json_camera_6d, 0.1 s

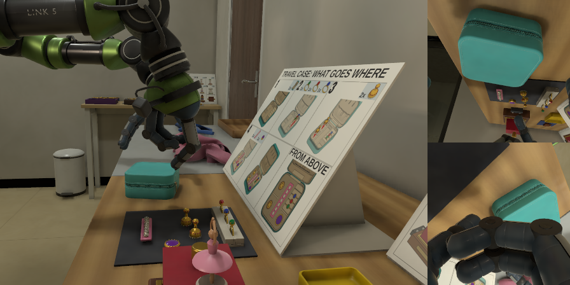R -87 22 575, -21 84 49, -87 -39 30, 0, tips 0 -26 146, 12 -22 101, -12 -22 101. L -123 4 718, -6 93 -35, 99 9 6, 126, tips 0 75 145, 12 -74 147, -12 -74 147. Base. Camera 1040, 3 -98 -20
{"right": {"position": [-0.087, 0.022, 0.575], "rotation": [-0.442, 0.368, -0.818, -0.872, -0.390, 0.296], "gripper": 0.000, "thumb": [0.000, -0.026, 0.146], "index": [0.012, -0.022, 0.101], "middle": [-0.012, -0.022, 0.101]}, "left": {"position": [-0.123, 0.004, 0.718], "rotation": [-0.083, 0.345, 0.935, 0.995, 0.085, 0.057], "gripper": 0.126, "thumb": [0.000, 0.075, 0.145], "index": [0.012, -0.074, 0.147], "middle": [-0.012, -0.074, 0.147]}, "base": [0.000, 0.000, 0.000]}

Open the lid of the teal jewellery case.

{"right": {"position": [-0.087, 0.022, 0.575], "rotation": [-0.442, 0.371, -0.817, -0.872, -0.389, 0.296], "gripper": 0.000, "thumb": [0.000, -0.025, 0.146], "index": [0.012, -0.022, 0.097], "middle": [-0.012, -0.022, 0.097]}, "left": {"position": [-0.122, 0.004, 0.718], "rotation": [-0.083, 0.345, 0.935, 0.995, 0.085, 0.057], "gripper": 0.126, "thumb": [0.000, 0.075, 0.145], "index": [0.012, -0.074, 0.147], "middle": [-0.012, -0.074, 0.147]}, "base": [0.000, 0.000, 0.000]}
